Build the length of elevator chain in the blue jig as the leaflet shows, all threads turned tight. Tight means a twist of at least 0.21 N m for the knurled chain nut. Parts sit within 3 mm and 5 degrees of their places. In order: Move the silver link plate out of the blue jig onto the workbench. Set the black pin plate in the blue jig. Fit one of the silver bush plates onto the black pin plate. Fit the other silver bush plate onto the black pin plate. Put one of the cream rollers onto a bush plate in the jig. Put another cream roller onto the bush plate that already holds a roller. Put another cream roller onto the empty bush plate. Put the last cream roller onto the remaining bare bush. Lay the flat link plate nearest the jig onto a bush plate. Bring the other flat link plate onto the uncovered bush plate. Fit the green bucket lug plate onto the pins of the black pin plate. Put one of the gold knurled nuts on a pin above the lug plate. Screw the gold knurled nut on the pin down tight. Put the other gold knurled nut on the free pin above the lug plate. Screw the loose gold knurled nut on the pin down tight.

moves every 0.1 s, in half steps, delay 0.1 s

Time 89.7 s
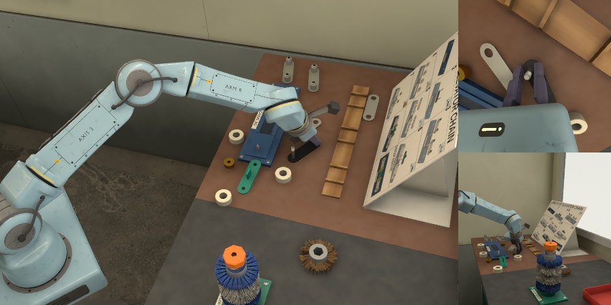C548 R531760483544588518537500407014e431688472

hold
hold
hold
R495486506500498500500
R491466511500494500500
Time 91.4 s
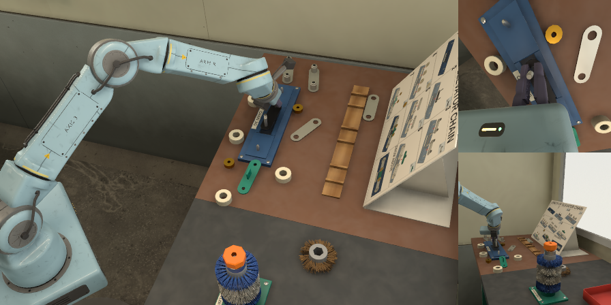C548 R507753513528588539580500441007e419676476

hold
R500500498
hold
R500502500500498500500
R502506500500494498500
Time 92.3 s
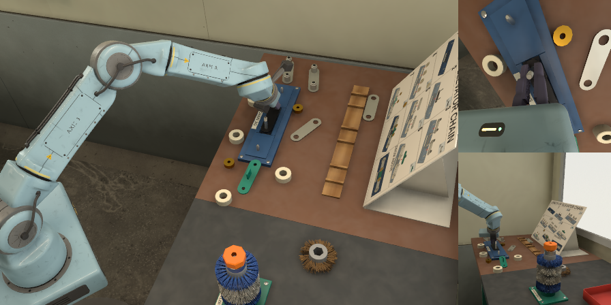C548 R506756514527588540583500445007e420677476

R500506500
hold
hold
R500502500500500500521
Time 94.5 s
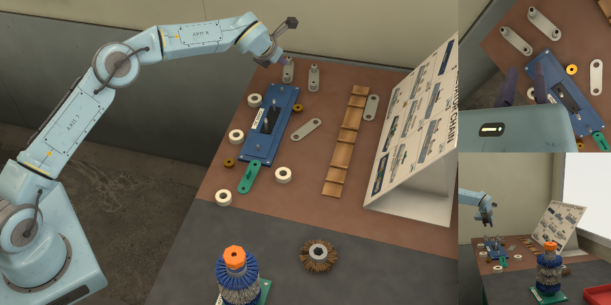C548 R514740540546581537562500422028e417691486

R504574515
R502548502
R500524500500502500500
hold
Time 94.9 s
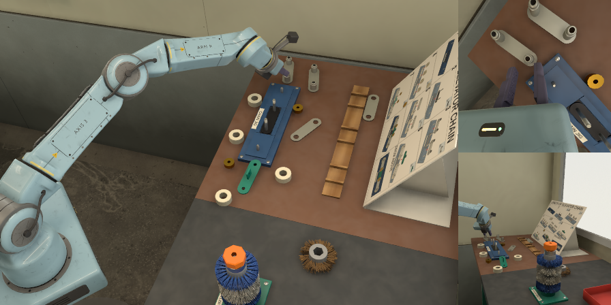C548 R515752543549579536560500420028e418697488

R500500500500500500500
hold
R504510504
R511526511
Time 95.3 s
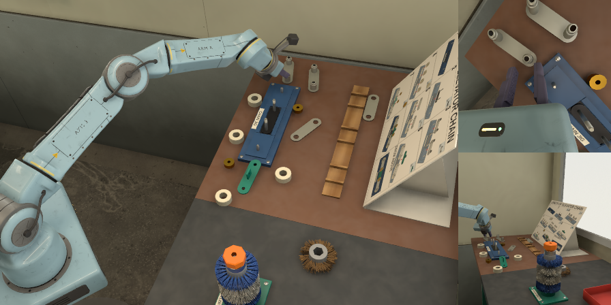C548 R515753543549579536559500419028e418698489

R517538514
R517536514
R509524511
R504510504
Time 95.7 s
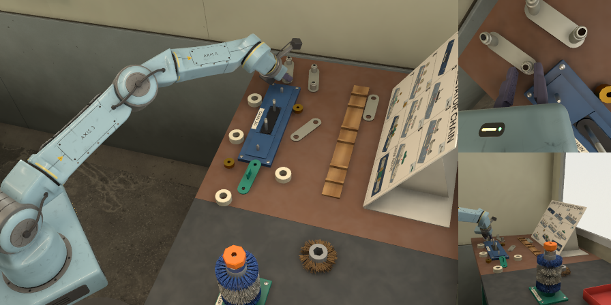C548 R518760546549580536559500419028e423708487

hold
hold
hold
R500500500500500500472
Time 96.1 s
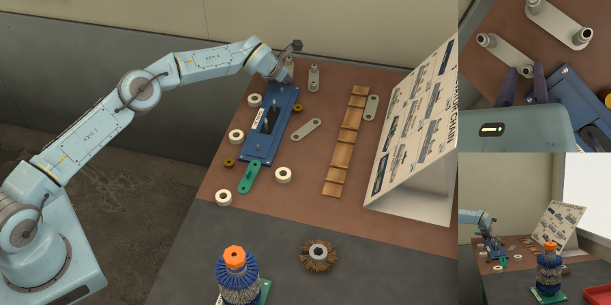C548 R518761546549579536559500419028e423708487

hold
hold
hold
hold
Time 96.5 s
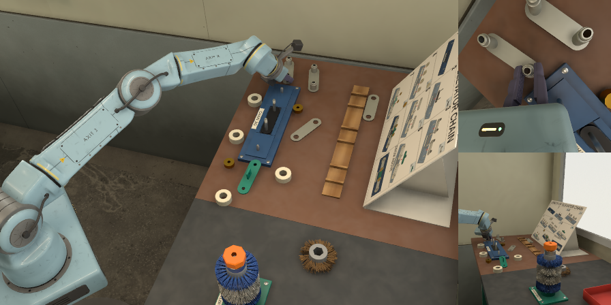C548 R518761546549579536559500419017e423708487

hold
R500488498
R499466492
R492442479502504500500
R484428460502508500500
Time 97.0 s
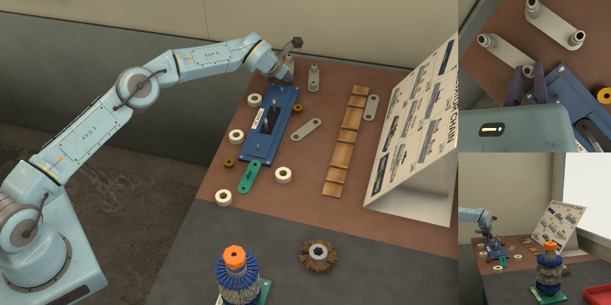C548 R518756545549579536559500419017e423706487

R478434441500510500500
R474452423500512500500
R469474414500514500500
R466490408500516500500
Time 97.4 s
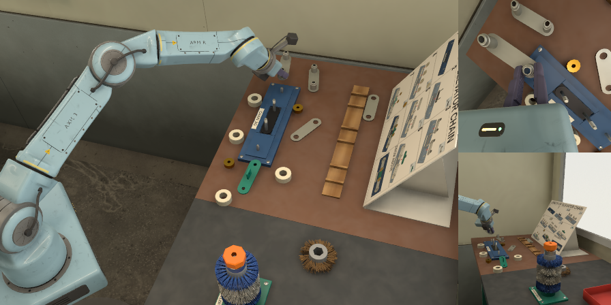C548 R512744528552579532551500414017e410682487

R467500412500516500500
R476508427500514500500
R485510454500510500500
R492506479
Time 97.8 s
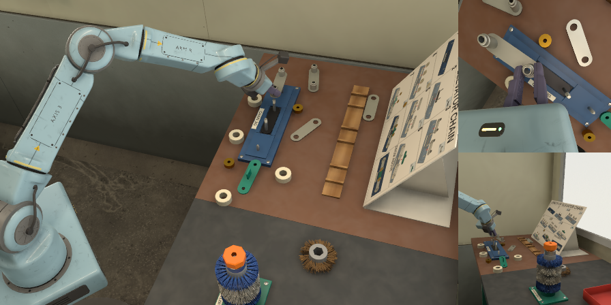C548 R507744514555579527543501410017e405673485

hold
R500498500
R500498500
R500498500500500500500
R500500500
R500504500500502500500
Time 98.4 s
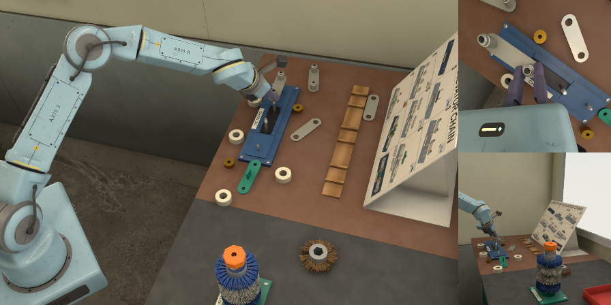C548 R506745512555579526542500409017e404672485

R498508500500504500500
R498510502
R500510500
R500510500
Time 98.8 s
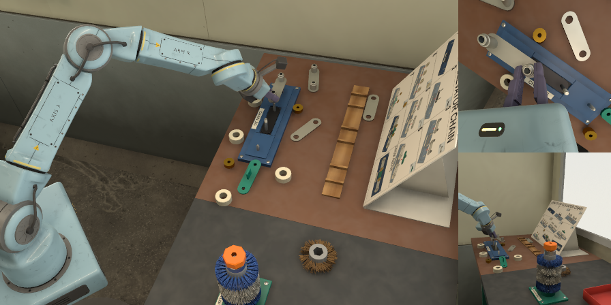C548 R506747513556579525540500409017e404673486

R500510500
R500510500
R500512498
R500510500
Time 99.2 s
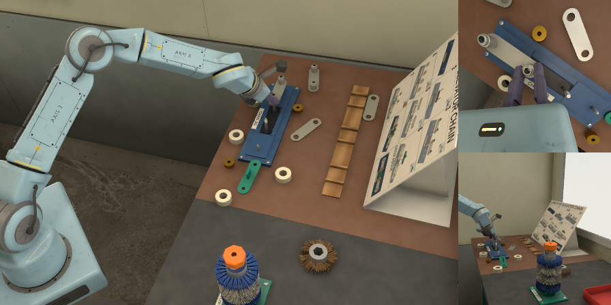C548 R506749512556579525540500409017e404674486

R500510500
R500510500
R500510500
R500510502
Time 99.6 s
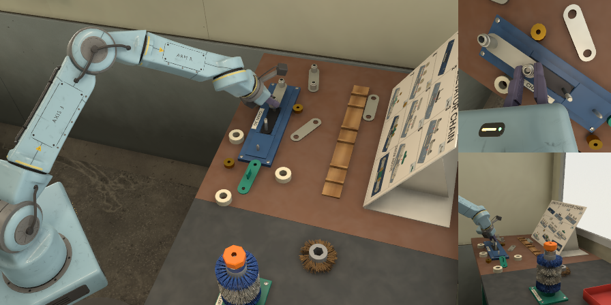C548 R506752512556579525540500409017e405675486

R500510500
R500510500
R500510500
R500512500
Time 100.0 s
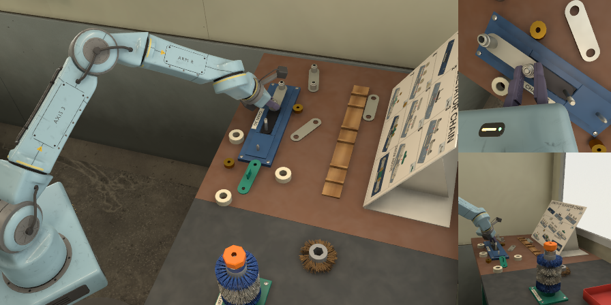C548 R506754512556579525540500409017e406676487

R498512500
R498510500
R500510500500502500500
R500508500
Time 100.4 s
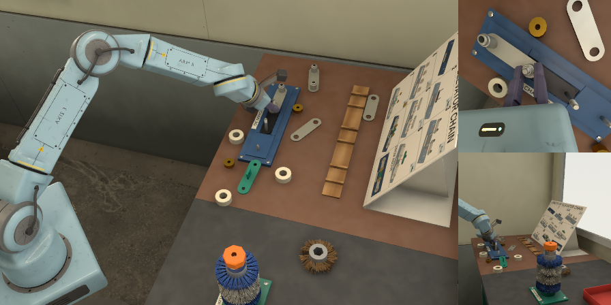C548 R506757512556579524540500408017e407677487

hold
hold
R500500500
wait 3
R500500500500500500511
hold
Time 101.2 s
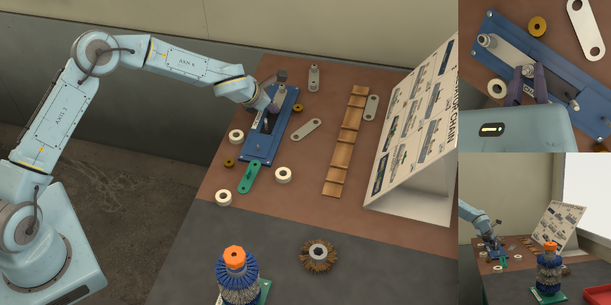C548 R506757512556579524540500408017e406677487

hold
hold
hold
R500496498
R502490498
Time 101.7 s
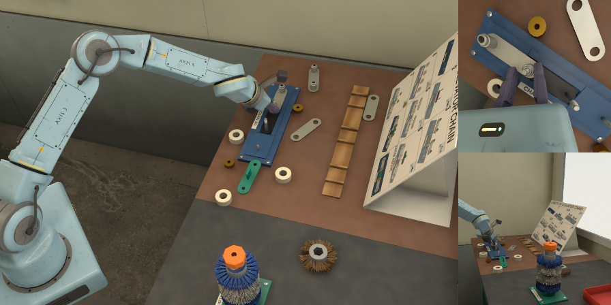C548 R506757512556579524540500408028e406677487

R502470498
R502450502
R513430511500496498500
R530422523503490494500
